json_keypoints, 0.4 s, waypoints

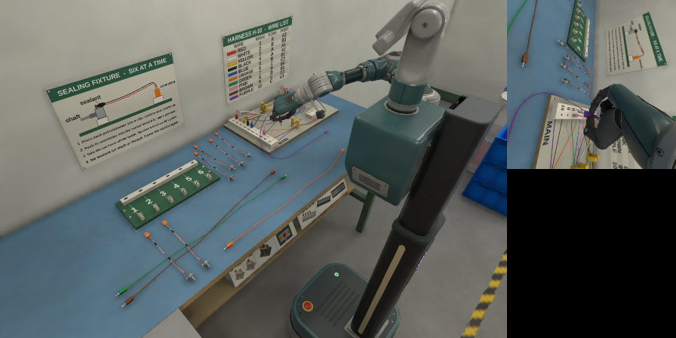R 515 -85 948, 47 -20 -86, 48 88 5, 0, tips 18 35 106, 20 56 108, 7 46 62, -10 44 55, -22 42 51. Base. Camera -186 735 1608, 55 -53 -65, -70 -72 -1
{"arm": {"points": [458.7, -60.3, 1051.2, 510.3, -93.4, 947.5, 519.9, -75.7, 948.6], "thumb": [18.1, 35.4, 106.3], "index": [20.1, 55.5, 108.5], "middle": [6.6, 45.6, 62.2], "ring": [-9.9, 43.6, 55.1], "little": [-22.4, 41.6, 50.8]}, "base": [0.0, 0.0, 0.000]}

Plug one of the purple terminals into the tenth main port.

{"arm": {"points": [444.8, -69.5, 1004.0, 530.3, -90.9, 921.9, 535.1, -70.8, 924.3], "thumb": [20.8, 46.2, 101.4], "index": [21.1, 44.4, 101.1], "middle": [6.6, 45.8, 61.7], "ring": [-9.9, 43.6, 55.9], "little": [-21.3, 41.7, 50.8]}, "base": [0.0, 0.5, 0.001]}
